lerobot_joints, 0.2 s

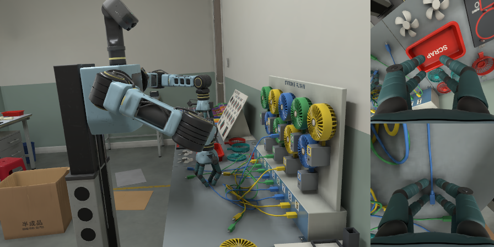R joints 64 22 -96 104 63 -82 -113, 360 -19 819, 0 -1 -100, -95 -30 0, 11, tips 19 -14 131, 19 14 131, -19 14 131, -19 -14 131. L joints 63 82 -67 125 84 -88 -76, 377 320 963, 0 0 -100, 48 88 0, 26, tips 18 21 131, 19 -21 131, -19 -21 131, -19 21 131. Torso joints 728. Base. Camera 304 -1063 1288, -2 98 -22, 100 0 -7
{"right_j1.pos": 64.1, "right_j2.pos": 21.9, "right_j3.pos": -95.7, "right_j4.pos": 103.7, "right_j5.pos": 62.5, "right_j6.pos": -82.1, "right_j7.pos": -112.5, "right_grip.pos": 10, "right_thumb_x.pos": 18.7, "right_thumb_y.pos": -13.7, "right_thumb_z.pos": 131.2, "right_index_x.pos": 18.6, "right_index_y.pos": 13.5, "right_index_z.pos": 131.2, "right_middle_x.pos": -18.6, "right_middle_y.pos": 13.5, "right_middle_z.pos": 131.0, "right_ring_x.pos": -18.6, "right_ring_y.pos": -13.8, "right_ring_z.pos": 131.2, "left_j1.pos": 62.6, "left_j2.pos": 82.1, "left_j3.pos": -67.4, "left_j4.pos": 125.5, "left_j5.pos": 84.0, "left_j6.pos": -88.3, "left_j7.pos": -76.1, "left_grip.pos": 23, "left_thumb_x.pos": 18.5, "left_thumb_y.pos": 21.0, "left_thumb_z.pos": 131.4, "left_index_x.pos": 18.6, "left_index_y.pos": -20.9, "left_index_z.pos": 131.1, "left_middle_x.pos": -18.6, "left_middle_y.pos": -20.7, "left_middle_z.pos": 131.2, "left_ring_x.pos": -18.6, "left_ring_y.pos": 20.9, "left_ring_z.pos": 131.0, "t1.pos": 728.3, "forward.pos": 0.0, "left.pos": 0.0, "turn_left.pos": 0.0}

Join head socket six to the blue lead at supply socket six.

{"right_j1.pos": 63.6, "right_j2.pos": 21.8, "right_j3.pos": -96.1, "right_j4.pos": 103.0, "right_j5.pos": 61.9, "right_j6.pos": -81.4, "right_j7.pos": -112.8, "right_grip.pos": 3, "right_thumb_x.pos": 18.7, "right_thumb_y.pos": -8.8, "right_thumb_z.pos": 131.2, "right_index_x.pos": 18.6, "right_index_y.pos": 8.5, "right_index_z.pos": 131.2, "right_middle_x.pos": -18.6, "right_middle_y.pos": 8.5, "right_middle_z.pos": 131.0, "right_ring_x.pos": -18.6, "right_ring_y.pos": -8.8, "right_ring_z.pos": 131.2, "left_j1.pos": 62.6, "left_j2.pos": 82.1, "left_j3.pos": -67.5, "left_j4.pos": 125.4, "left_j5.pos": 84.0, "left_j6.pos": -88.3, "left_j7.pos": -76.1, "left_grip.pos": 23, "left_thumb_x.pos": 18.4, "left_thumb_y.pos": 20.8, "left_thumb_z.pos": 131.3, "left_index_x.pos": 18.6, "left_index_y.pos": -21.4, "left_index_z.pos": 131.4, "left_middle_x.pos": -18.6, "left_middle_y.pos": -20.6, "left_middle_z.pos": 131.2, "left_ring_x.pos": -18.6, "left_ring_y.pos": 20.9, "left_ring_z.pos": 131.0, "t1.pos": 728.3, "forward.pos": -0.1, "left.pos": 0.0, "turn_left.pos": 0.0}
